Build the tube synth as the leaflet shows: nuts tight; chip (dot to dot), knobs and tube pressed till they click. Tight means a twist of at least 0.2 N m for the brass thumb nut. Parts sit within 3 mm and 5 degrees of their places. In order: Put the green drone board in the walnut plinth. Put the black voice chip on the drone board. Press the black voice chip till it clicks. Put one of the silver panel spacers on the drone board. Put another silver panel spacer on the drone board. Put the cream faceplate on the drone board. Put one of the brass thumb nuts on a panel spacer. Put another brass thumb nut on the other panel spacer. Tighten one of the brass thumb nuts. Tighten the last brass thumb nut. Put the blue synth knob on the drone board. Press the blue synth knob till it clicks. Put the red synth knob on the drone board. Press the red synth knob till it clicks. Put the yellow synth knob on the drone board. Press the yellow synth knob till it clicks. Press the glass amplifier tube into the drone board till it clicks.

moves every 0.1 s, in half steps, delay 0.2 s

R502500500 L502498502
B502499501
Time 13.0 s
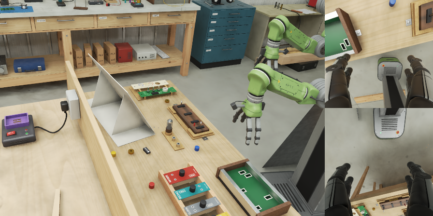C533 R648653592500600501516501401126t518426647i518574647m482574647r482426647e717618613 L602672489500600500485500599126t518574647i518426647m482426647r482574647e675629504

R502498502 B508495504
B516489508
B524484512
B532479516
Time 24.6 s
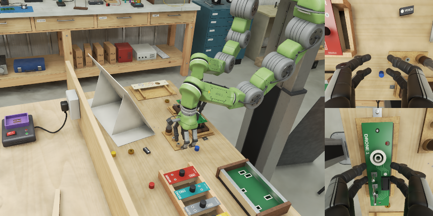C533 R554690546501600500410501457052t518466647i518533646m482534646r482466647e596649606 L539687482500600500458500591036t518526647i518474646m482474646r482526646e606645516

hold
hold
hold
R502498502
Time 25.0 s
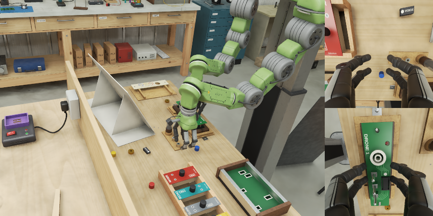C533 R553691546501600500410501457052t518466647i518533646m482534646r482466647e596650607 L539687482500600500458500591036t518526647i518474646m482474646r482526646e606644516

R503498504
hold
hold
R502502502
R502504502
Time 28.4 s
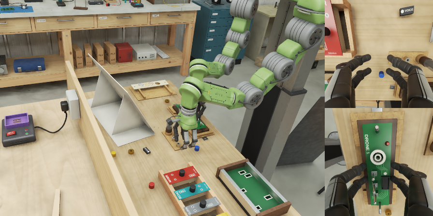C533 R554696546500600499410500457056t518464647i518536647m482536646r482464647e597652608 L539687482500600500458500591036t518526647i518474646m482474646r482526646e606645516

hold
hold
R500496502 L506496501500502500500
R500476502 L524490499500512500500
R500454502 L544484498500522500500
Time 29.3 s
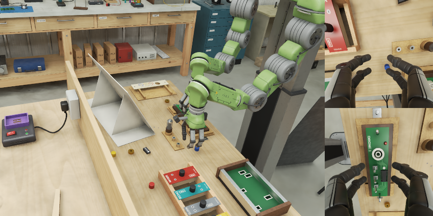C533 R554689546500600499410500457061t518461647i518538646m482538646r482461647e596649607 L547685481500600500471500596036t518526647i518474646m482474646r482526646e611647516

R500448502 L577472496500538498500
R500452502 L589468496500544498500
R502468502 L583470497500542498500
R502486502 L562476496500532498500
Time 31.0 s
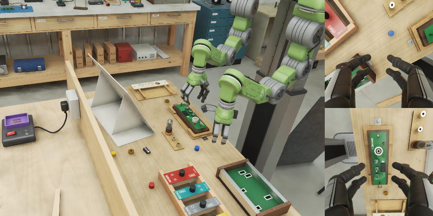C533 R554674546500600499410500457062t518461647i518539646m482539646r482461647e596637606 L573675479500600500518500598036t518526647i518474646m482474646r482526646e631641523

B509509500
B519520500
B529530500
B537538499
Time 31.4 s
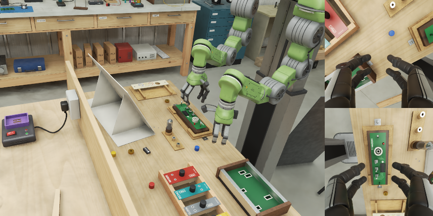C533 R553673545500600499410500457062t518461647i518539646m482539646r482461647e595637604 L573675478500600499518501598036t518526647i518474646m482474646r482526646e630641521

R497504486 B541543499
L497502494502500500500 B542544500
B539541500
B533534500
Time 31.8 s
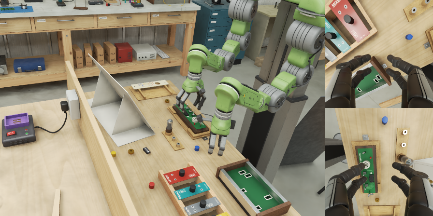C533 R546674525500600499410500457062t518461647i518539646m482539646r482461647e588637584 L566675458500600500518500598036t518526647i518474646m482474646r482526646e623641501

B524525500
B514514500
hold
hold
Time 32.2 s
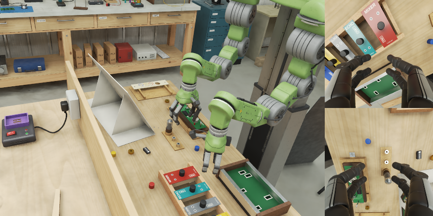C533 R539674505500600500410500457062t518461647i518539646m482539646r482461647e582637566 L559676438500600501518499598036t518526647i518474646m482474646r482526646e617640483

hold
hold
hold
hold
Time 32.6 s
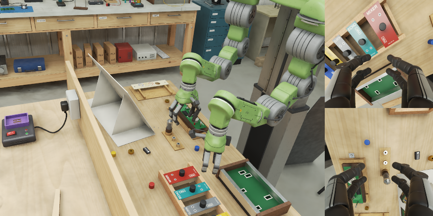C533 R539673505500600499409500457062t518461647i518539646m482539646r482461647e581637564 L559675438500600500518500598036t518526647i518474646m482474646r482526646e616640481

hold
L503498504
hold
hold
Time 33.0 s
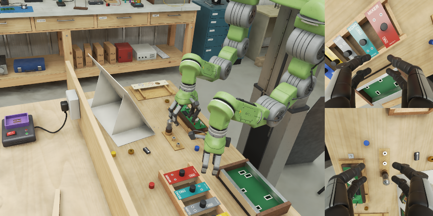C533 R539674504500600500410500457062t518461647i518539646m482539646r482461647e581637564 L558675437500600500518500598036t518526647i518474646m482474646r482526646e616640481

R484508493500496500500t500502500i500498500m500498500r500502500
R461522479500494500500t500508500i500492500m500492500r500508500e475500474
R438534463500490500500t500512500i500488500m500488500r500512500e460498461
R424542455500486500500t500512500i500488500m500488500r500512500
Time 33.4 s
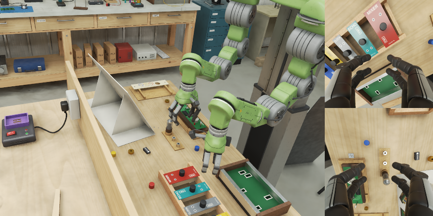C533 R539674504500600499410500457062t518461647i518539646m482539646r482461647e580638563 L559675437500600500518500598036t518526647i518474646m482474646r482526646e616640481

R415546451498484502500t500511500i500489500m500489500r500511500
R411548450496484503500t500504499i500494499m500494499r500506499
R413548451496484503500t500502500i500499500m500499500r500502500
R418544454496486503500t500501500i500499500m500499500r500502500
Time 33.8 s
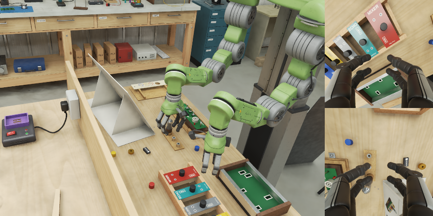C533 R523683495501600501414501449035t518475647i518526647m482526647r482474647e570637553 L558675437500600500518500598036t518526647i518474646m482474646r482526646e616640481

R436534463496488503500t500506499i500493498m500493498r500508498
R454524474496492503500t500502500i500499500m500499500r500502500
R475512486497494505500t500503499i500496499m500497499r500504499
Rt500498501i500502501m500502501r500497501
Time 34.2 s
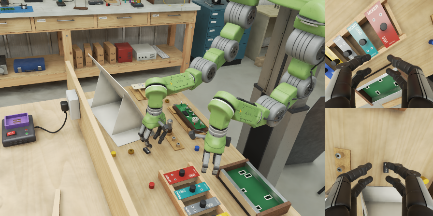C533 R508692486501600501419502441030t518477646i518524646m482524646r482477646e557631543 L558675437500600500518500598036t518526647i518474646m482474646r482526646e616640481

R500498502498500502500i500501501m500501501r500498501
R503498504
hold
R501502504
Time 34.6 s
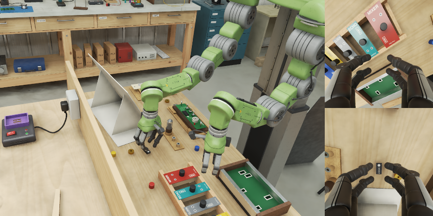C533 R503695483500600500421500438026t518479647i518521646m482521646r482479646e555629541 L558675437500600500518500598036t518526647i518474646m482474646r482526646e616640481

R496514509500504500500
R492528514500508500500
R494536511
R499536506
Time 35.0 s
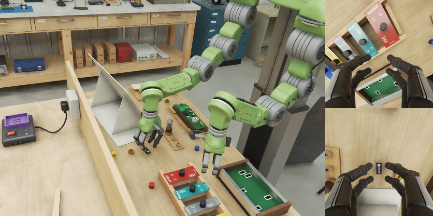C533 R503696484500600500420500439027t518479647i518522647m482522647r482479647e555630541 L558675437500600500518500598036t518526647i518474646m482474646r482526646e616640481

R501524504
hold
hold
hold
